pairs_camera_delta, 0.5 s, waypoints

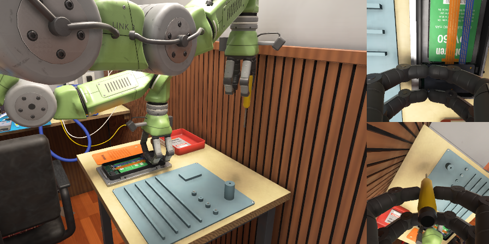R 134 -64 646, 0 94 33, -38 31 -87, 11, tips 19 -14 130, 18 13 131, -18 6 130, -18 -6 130. L -82 117 796, -5 95 30, -54 -28 79, 0, tips 18 7 130, 18 -6 130, -18 -8 130, -18 8 130. Base. Camera 1218, 0 -94 -34

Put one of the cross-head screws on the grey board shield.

R: position x=+0 y=+0 z=+0 grip=-11 thumb thumb_x=+0 thumb_y=+8 thumb_z=-5 index index_x=+7 index_y=-14 index_z=-8 middle middle_x=+0 middle_y=-11 middle_z=-8 ring ring_x=+0 ring_y=+11 ring_z=-7 | L: position x=+0 y=-5 z=-2 rotation rx=-0.1 ry=+0.4 rz=+0.3 thumb thumb_x=+0 thumb_y=+0 thumb_z=-1 index index_x=+0 index_y=+2 index_z=-1 middle middle_x=+0 middle_y=+4 middle_z=-2 ring ring_x=+0 ring_y=-4 ring_z=-2 | base forward=+0 left=+0 turn_left=+0.0
